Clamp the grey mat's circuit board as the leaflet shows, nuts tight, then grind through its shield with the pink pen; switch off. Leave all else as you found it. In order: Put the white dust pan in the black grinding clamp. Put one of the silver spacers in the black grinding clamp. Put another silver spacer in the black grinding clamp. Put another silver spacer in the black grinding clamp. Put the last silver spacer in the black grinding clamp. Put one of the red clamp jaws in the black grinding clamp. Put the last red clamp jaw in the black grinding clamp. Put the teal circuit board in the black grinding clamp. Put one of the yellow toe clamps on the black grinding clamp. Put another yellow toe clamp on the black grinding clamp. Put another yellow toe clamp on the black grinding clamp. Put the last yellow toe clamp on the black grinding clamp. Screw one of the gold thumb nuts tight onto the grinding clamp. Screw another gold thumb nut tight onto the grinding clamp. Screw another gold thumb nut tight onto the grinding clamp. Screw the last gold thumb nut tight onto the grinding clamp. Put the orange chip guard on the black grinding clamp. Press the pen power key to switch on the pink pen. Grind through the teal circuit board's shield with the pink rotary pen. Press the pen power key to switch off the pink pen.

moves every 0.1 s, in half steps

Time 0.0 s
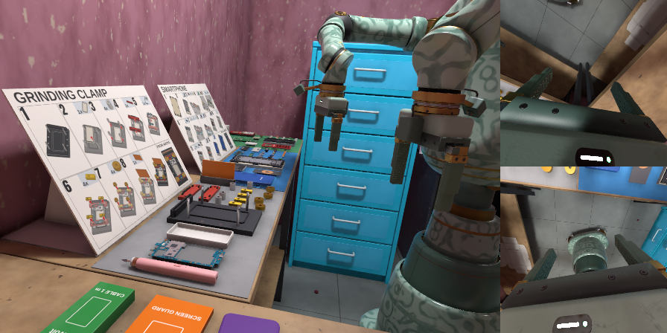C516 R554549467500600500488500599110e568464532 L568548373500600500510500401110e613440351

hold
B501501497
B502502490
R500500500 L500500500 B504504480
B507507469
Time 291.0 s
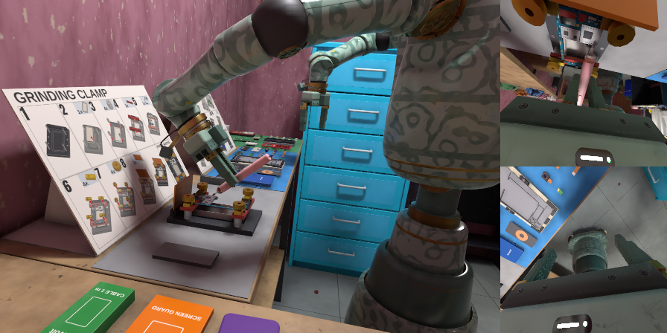C516 R559549539500600500571500571110e619464568 L495562419565575485523499597017e509487388

hold
hold
hold
hold
hold
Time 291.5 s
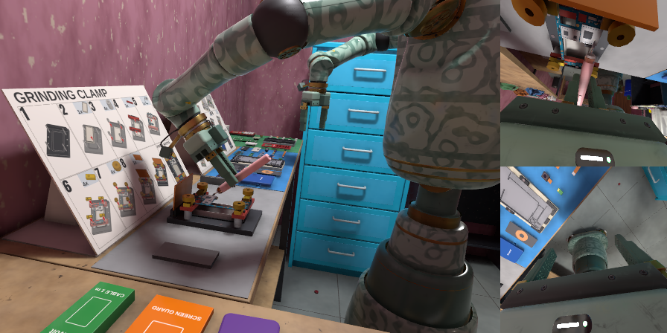C516 R559549539500600500571500571110e619464568 L495562419565575485523499597017e509487388

hold
hold
hold
hold
hold
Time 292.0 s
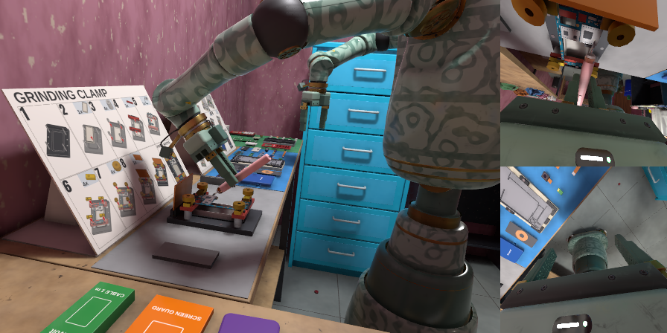C516 R559549539500600500571500571110e619464568 L495562419565575485523499597017e509487388

hold
hold
hold
hold
hold
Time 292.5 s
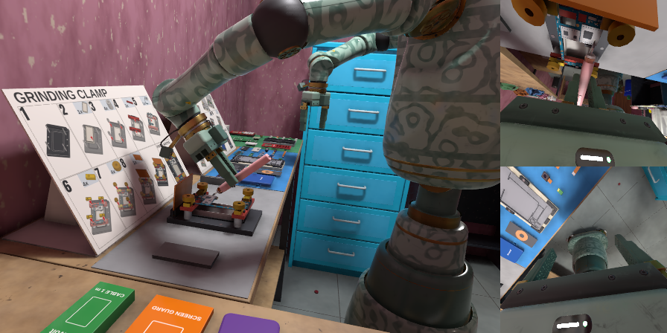C516 R559549539500600500571500571110e619464568 L495562419565575485523499597017e509487388

hold
hold
hold
hold
hold
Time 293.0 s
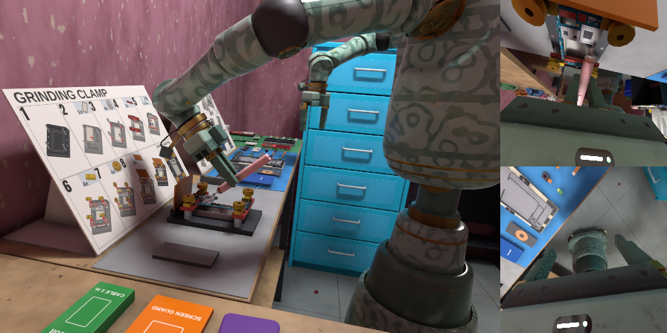C516 R559549539500600500571500571110e619464568 L495562419565575485523499597017e509487388

hold
L502500500
hold
hold
L500500498
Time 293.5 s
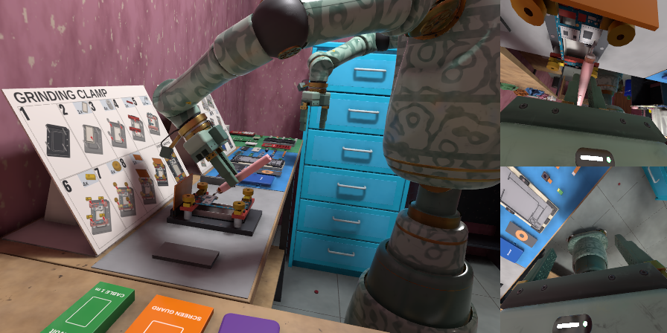C516 R559549539500600500571500571110e619464568 L496563419565575485523499597017e509487388

hold
hold
hold
hold
hold
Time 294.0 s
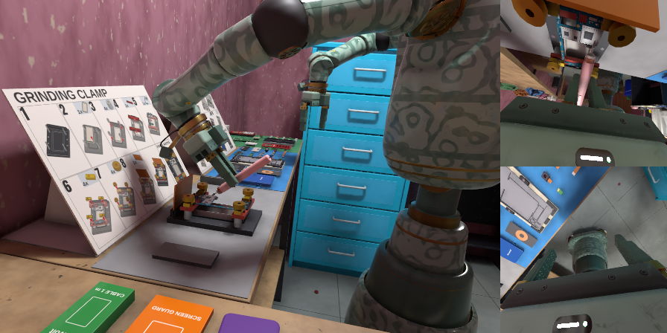C516 R559549539500600500571500571110e619464568 L495563419565575485523499597017e509487388

hold
hold
L502500500
hold
hold
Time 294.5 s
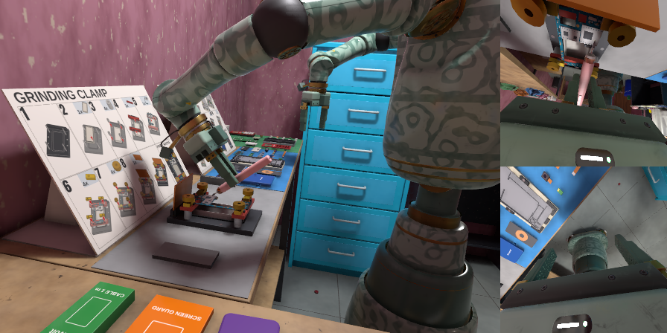C516 R559549539500600500571500571110e619464568 L496563419565575485523499597017e509487388

hold
hold
hold
hold
hold
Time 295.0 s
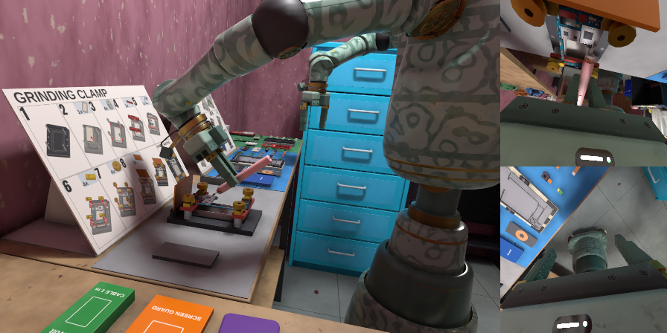C516 R559549539500600500571500571110e619464568 L496563419565575485523499597017e509487388

hold
hold
hold
hold
hold
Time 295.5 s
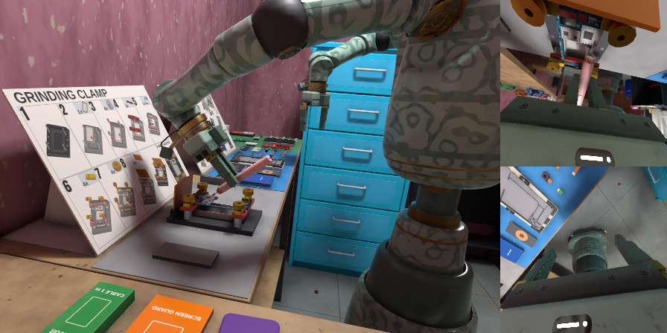C516 R559549539500600500571500571110e619464568 L496563419565575485523499597017e509487388

hold
hold
hold
hold
hold
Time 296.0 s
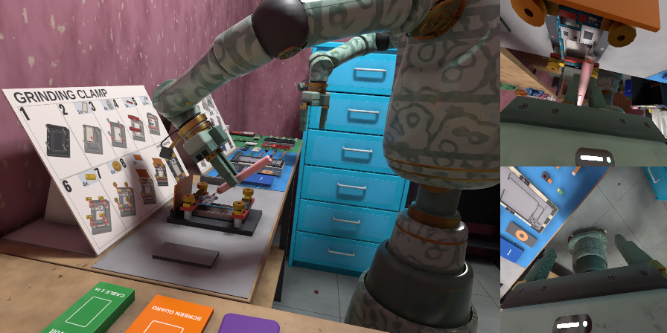C516 R559549539500600500571500571110e619464568 L496563419565575485523499597017e509487388

hold
hold
hold
hold
hold
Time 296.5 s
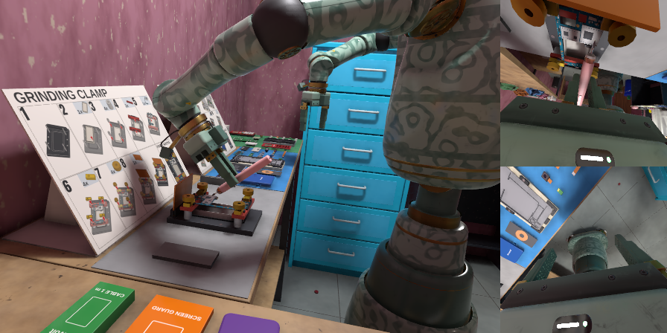C516 R559549539500600500571500571110e619464568 L496563419565575485523499597017e509487388

hold
hold
hold
hold
hold
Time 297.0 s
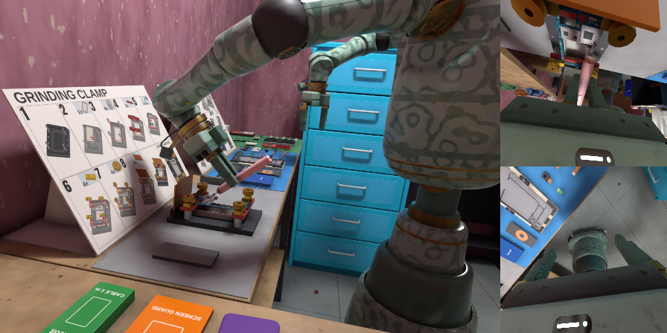C516 R559549539500600500571500571110e619464568 L496563419565575485523499597017e509487388

L502500500
hold
hold
hold
hold
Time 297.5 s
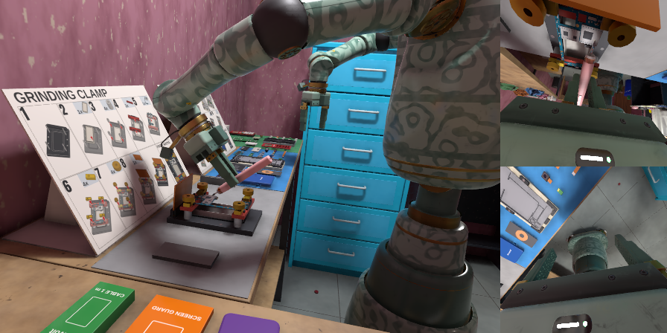C516 R559549539500600500571500571110e619464568 L496563419565575485523499597017e509487388

hold
hold
hold
hold
hold
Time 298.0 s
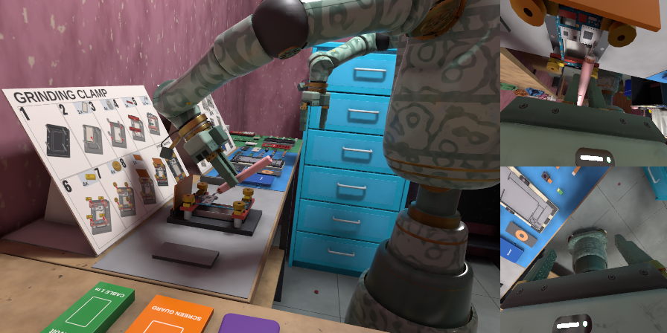C516 R559549539500600500571500571110e619464568 L496563419565575485523499597017e509487388

hold
hold
hold
hold
hold
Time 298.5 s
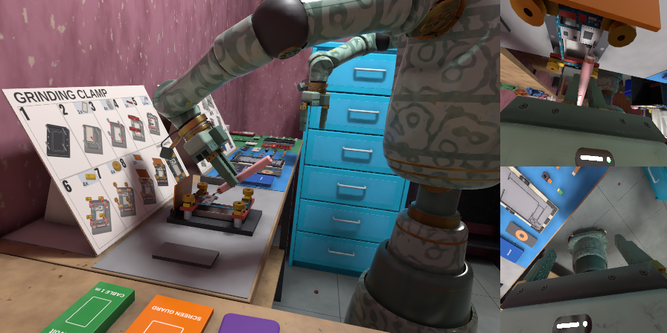C516 R559549539500600500571500571110e619464568 L496563419565575485523499597017e509487388

hold
hold
hold
hold
hold
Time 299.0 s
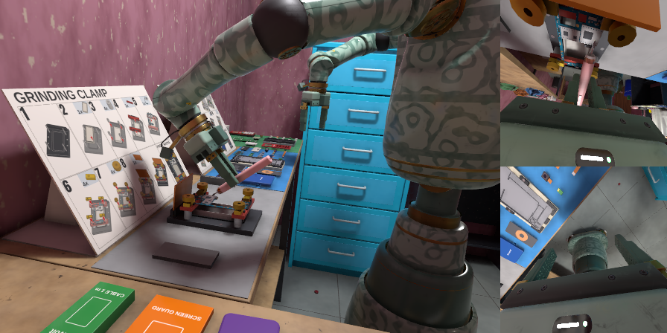C516 R559549539500600500571500571110e619464568 L496563419565575485523499597017e509487388

hold
hold
hold
hold
hold
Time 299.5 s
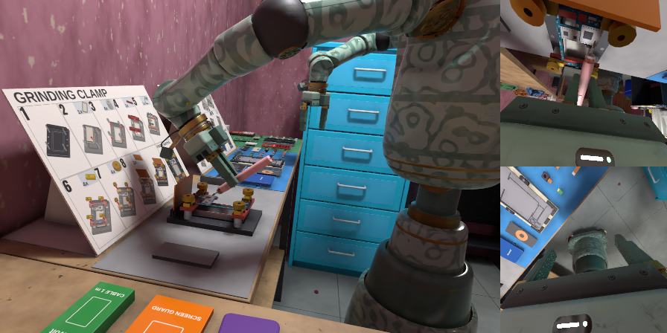C516 R559549539500600500571500571110e619464568 L496563419565575485523499597017e509487388

hold
hold
hold
hold
hold
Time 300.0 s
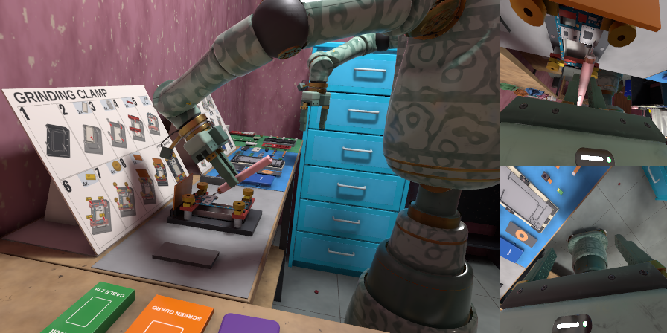C516 R559549539500600500571500571110e619464568 L496563419565575485523499597017e509487388

hold
hold
hold
L502500500
hold
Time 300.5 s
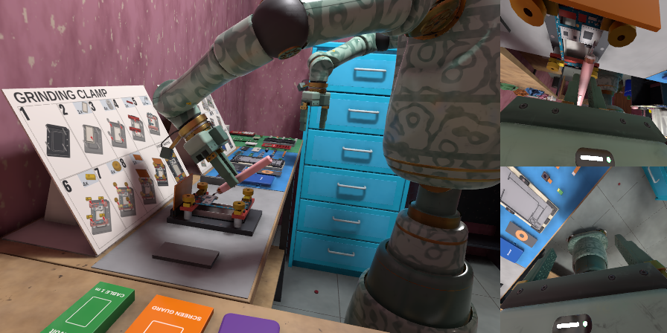C516 R559549539500600500571500571110e619464568 L496563419565575485523499597017e509487388

hold
hold
hold
hold
hold
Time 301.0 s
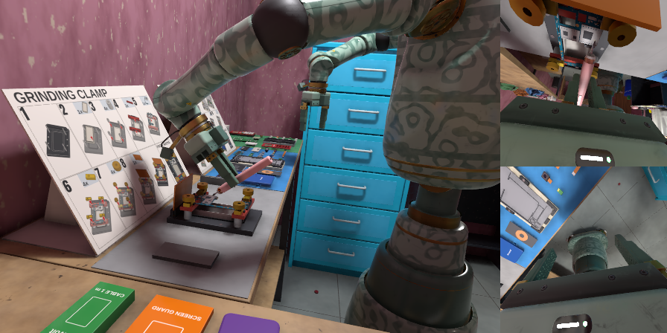C516 R559549539500600500571500571110e619464568 L496563419565575485523499597017e509487388

hold
hold
hold
hold
hold
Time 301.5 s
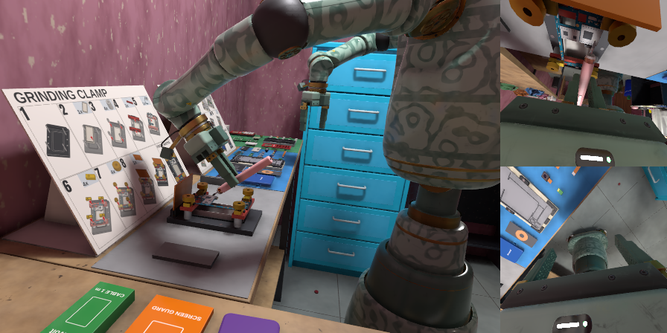C516 R559549539500600500571500571110e619464568 L496563419565575485523499597017e509487388

hold
hold
hold
hold
hold
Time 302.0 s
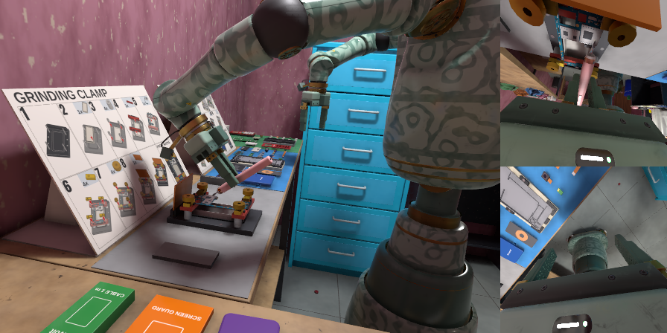C516 R559549539500600500571500571110e619464568 L496563419565575485523499597017e509487388

hold
hold
hold
hold
hold
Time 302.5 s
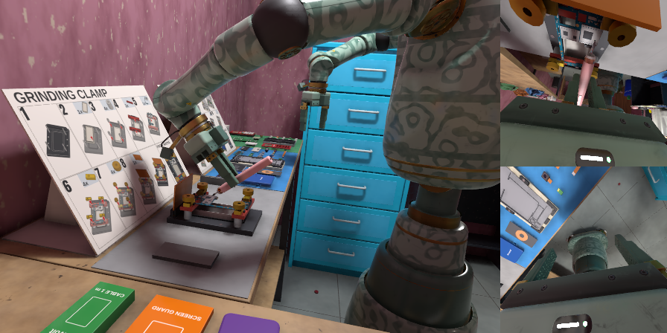C516 R559549539500600500571500571110e619464568 L496563419565575485523499597017e509487388

hold
hold
hold
hold
hold
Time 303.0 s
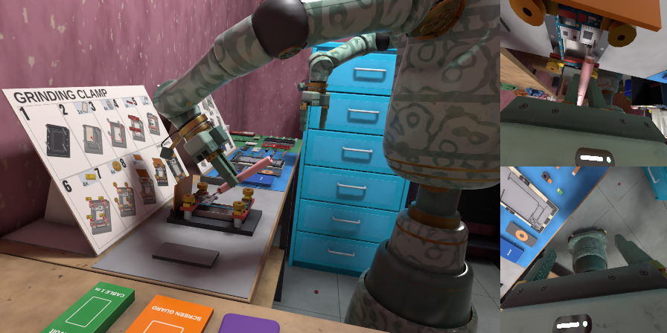C516 R559549539500600500571500571110e619464568 L496563419565575485523499597017e509487388

hold
hold
hold
hold
hold
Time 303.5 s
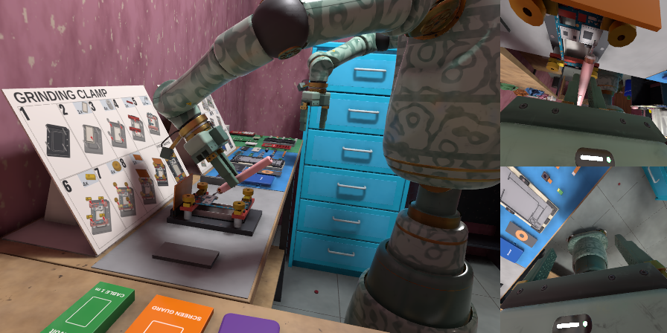C516 R559549539500600500571500571110e619464568 L496563419565575485523499597017e509487388

L502500498
hold
hold
L500500500
hold
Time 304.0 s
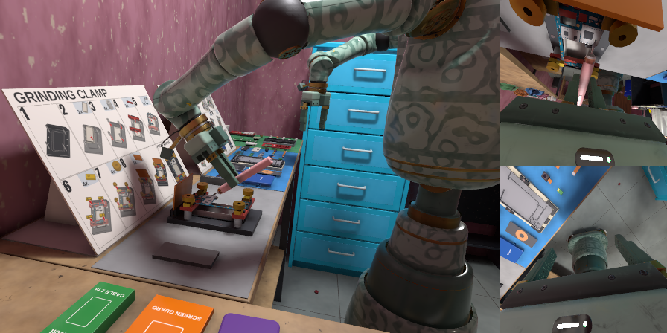C516 R559549539500600500571500571110e619464568 L496563419565575485523499597017e509487387

hold
hold
L502500500
hold
hold
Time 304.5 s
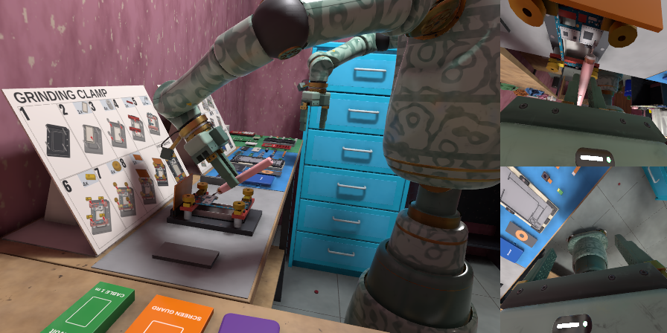C516 R559549539500600500571500571110e619464568 L496563419565575485523499597017e509487387

hold
hold
hold
hold
hold
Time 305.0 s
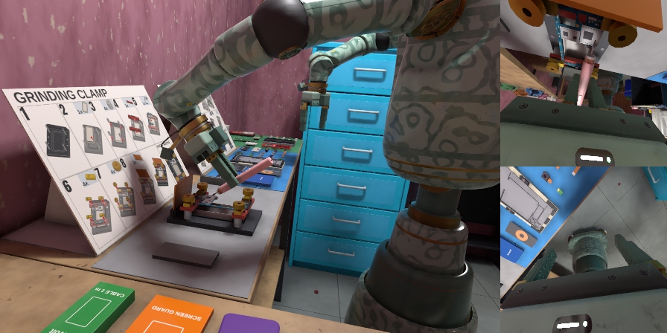C516 R559549539500600500571500571110e619464568 L496563419565575485523499597017e509487387

hold
hold
hold
hold
hold
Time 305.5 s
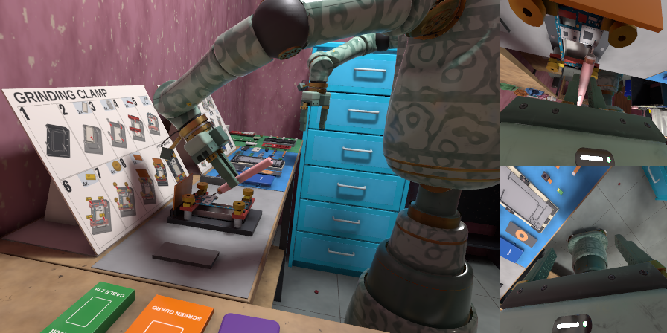C516 R559549539500600500571500571110e619464568 L496563419565575485523499597017e509487387

hold
hold
hold
hold
hold
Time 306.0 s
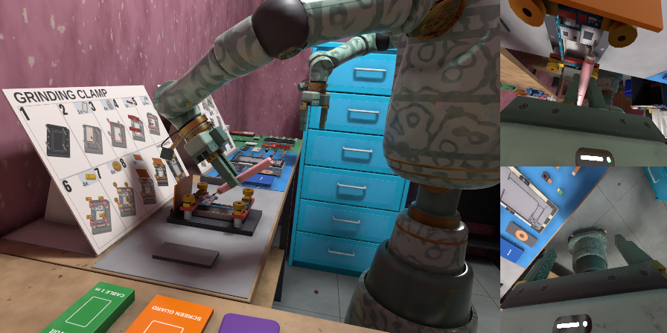C516 R559549539500600500571500571110e619464568 L496563419565575485523499597017e509487387

hold
hold
hold
hold
hold
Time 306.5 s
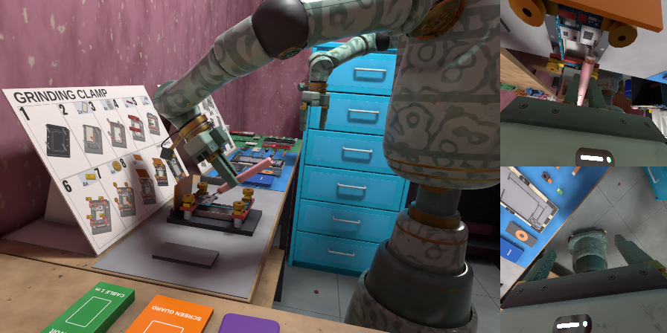C516 R559549539500600500571500571110e619464568 L496563419565575485523499597017e509487387

hold
hold
L502500500
hold
hold
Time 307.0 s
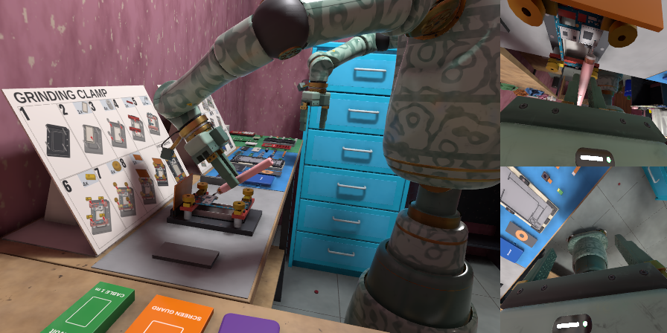C516 R559549539500600500571500571110e619464568 L496563419565575485523499597017e509487387

hold
hold
hold
hold
hold
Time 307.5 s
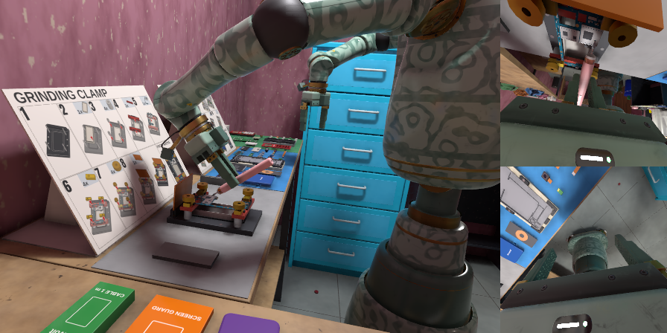C516 R559549539500600500571500571110e619464568 L496563419565575485523499597017e509487387

hold
hold
hold
L500498500500500500492
L500496500
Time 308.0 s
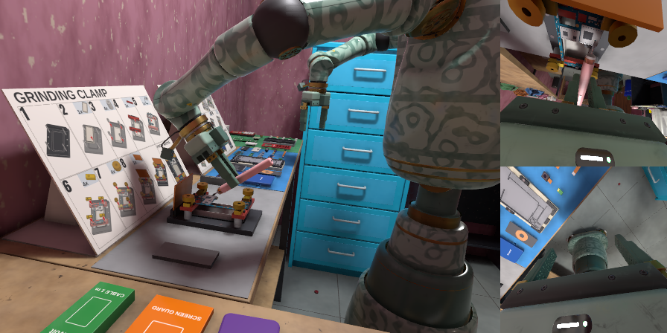C516 R559549539500600500571500571110e619464568 L496563419565575485523499597017e509487387

L500492500
L502488500
L502488500
L502490498
hold
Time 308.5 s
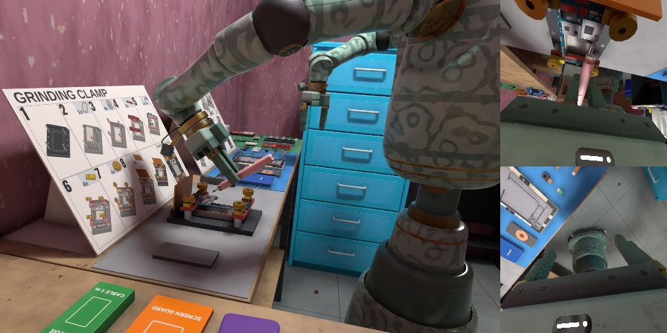C516 R559549539500600500571500571110e619464568 L496561419565575485523500597016e509486386

hold
hold
hold
hold
hold
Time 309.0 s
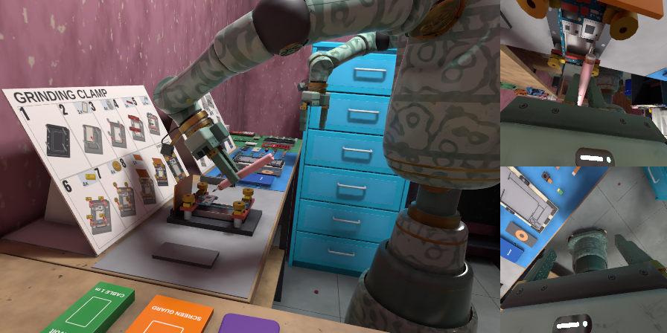C516 R559549539500600500571500571110e619464568 L496561419565575485523499597016e510485386

hold
hold
hold
hold
hold
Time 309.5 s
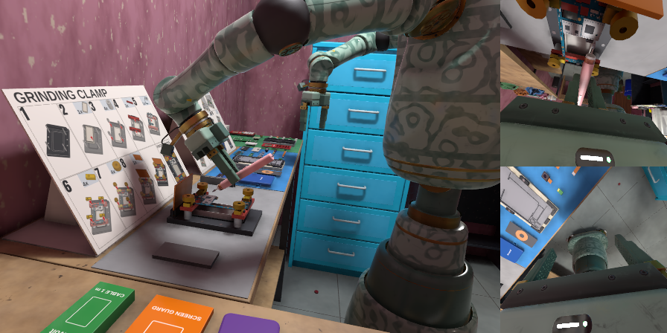C516 R559549539500600500571500571110e619464568 L496561419565575485523499597016e510485386

L497486492500500504509
L491476481503500508500
L477480451505500516500
L465494424505500522500
L458506411506498526500
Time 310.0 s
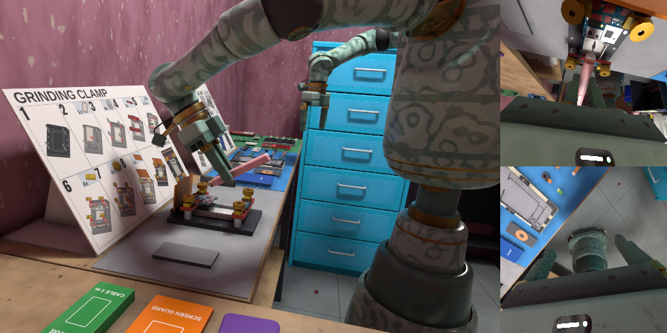C516 R559549539500600500571500571110e619464568 L491558409556582487524499597017e512479379

L458514407506498526500
L456520407504500528500
L456524409504500528500
L456528409506500528500
L456534411506500530500
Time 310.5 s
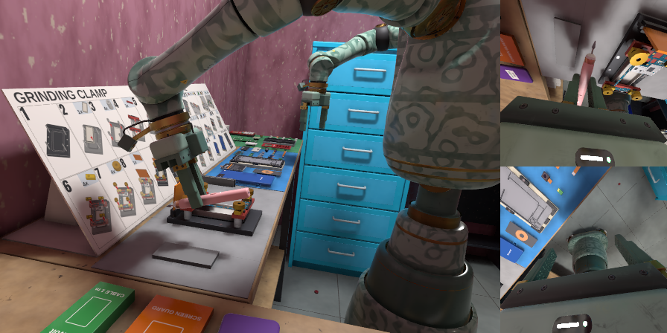C516 R559549539500600500571500571110e619464568 L479564385535593493523499597017e517473370

L456540413506500530500
L460544418504500528500
L467546434504500524500
L475544452503500520500
L484540471503500516500
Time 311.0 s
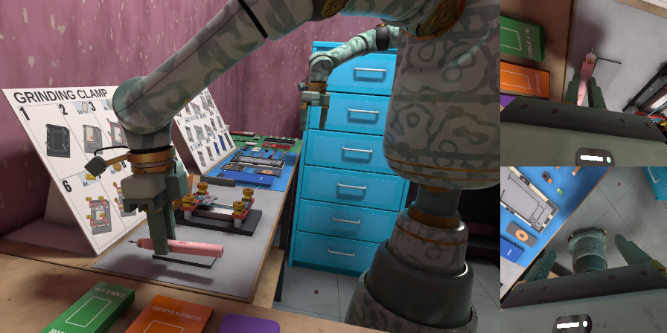C516 R559549539500600500571500571110e619464568 L469576366513599497523499597017e518476370

L493532486501500512500
L498524496
L500516500500500502500
L500512502
L502508500
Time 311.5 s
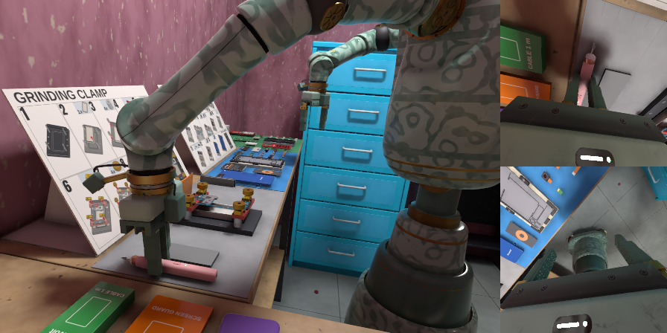C516 R559549539500600500571500571110e619464568 L468582364508600498523500597017e518480371

L502504500
hold
hold
L500500500500500500510
hold
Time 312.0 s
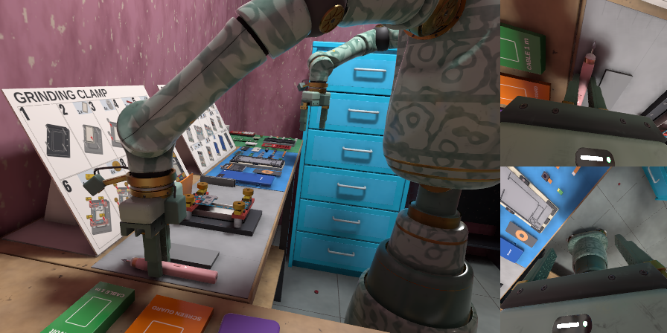C516 R559549539500600500571500571110e619464568 L468583364508600498523500597022e518480371

hold
L502498500
hold
L502490500
L502482500
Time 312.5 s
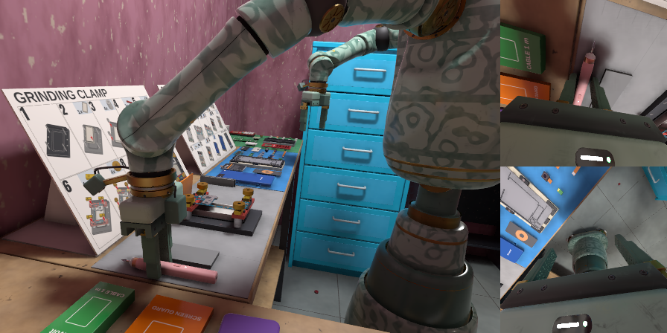C516 R559549539500600500571500571110e619464568 L468582364508600498523500597027e518479371

L504470498500500498500
L508464499500502494500
L518470497499500492500
L530480494499500492500
L538490491499500492500
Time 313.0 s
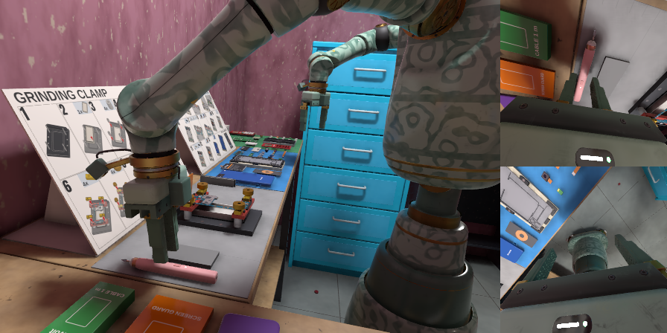C516 R559549539500600500571500571110e619464568 L472575363512599497523500597027e519473368

L536498492499500492473
L526502494500500494500
L514504495
L506502498
hold
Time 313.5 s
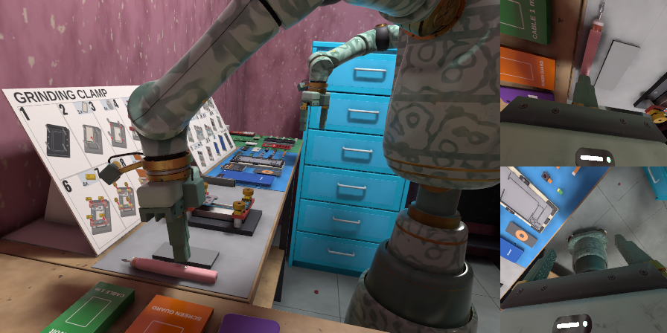C516 R559549539500600500571500571110e619464568 L477575362516599497523499597000e520470367

hold
hold
hold
hold
hold
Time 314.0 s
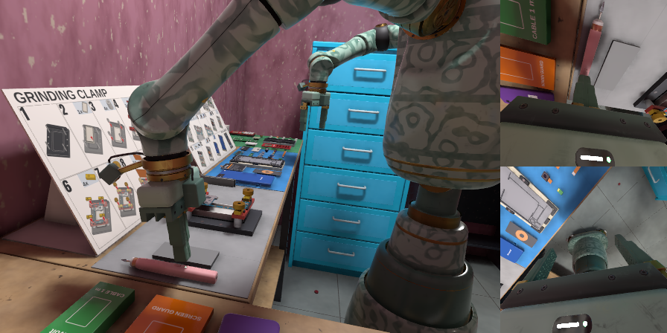C516 R559549539500600500571500571110e619464568 L477575362516599497523499597000e520470367

hold
hold
hold
hold
L500508500
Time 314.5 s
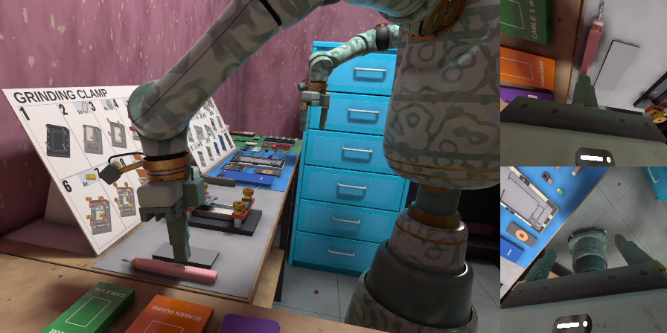C516 R559549539500600500571500571110e619464568 L477575362516599497523499597000e520470367

L500516502
L500516500
L500510500
L502506500
hold
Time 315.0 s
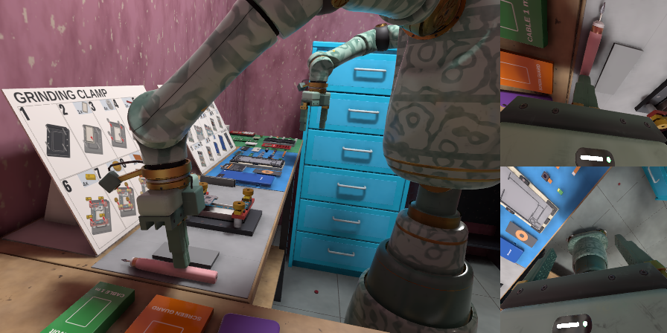C516 R559549539500600500571500571110e619464568 L477578362516599497523499597000e519473368

L502498500
L502492500
L502486500
L502484500
L500488500
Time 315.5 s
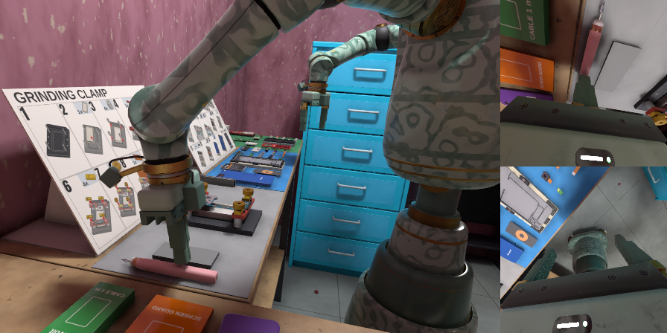C516 R559549539500600500571500571110e619464568 L477577362516599497523499597000e520471367

hold
hold
hold
L498478500500500504540
L492454503501500508540
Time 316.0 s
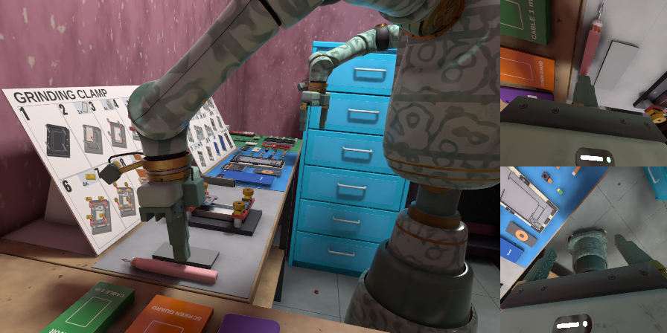C516 R559549539500600500571500571110e619464568 L477574362515599497523500597006e520469366

L486434503503500512540
L482424505505500514540e527442478
L478424505505500514540e531450478
L480434503503500514515e525458484
L484450503503500510500
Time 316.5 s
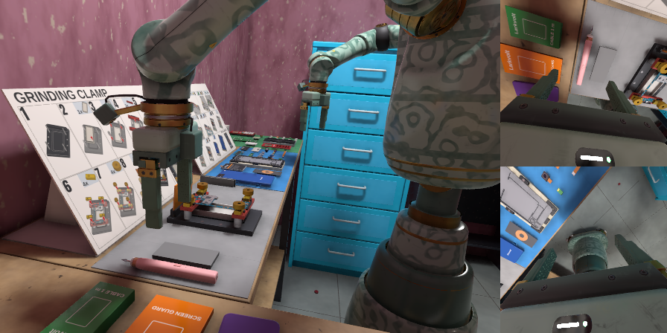C516 R559549539500600500571500571110e619464568 L472556363502600500523500597090e527455361

L488466503502500506500
L494482500
hold
hold
hold
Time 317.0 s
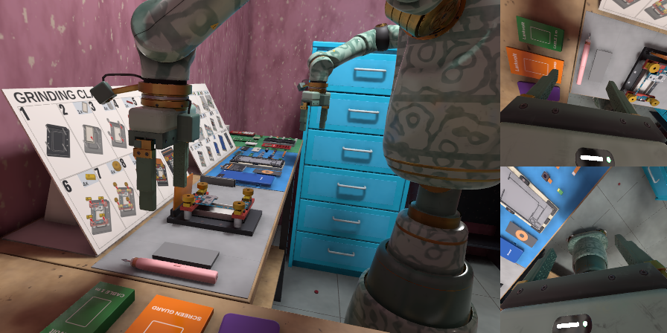C516 R559549539500600500571500571110e619464568 L470551363500600501523499597090e528452360

hold
hold
hold
hold
hold
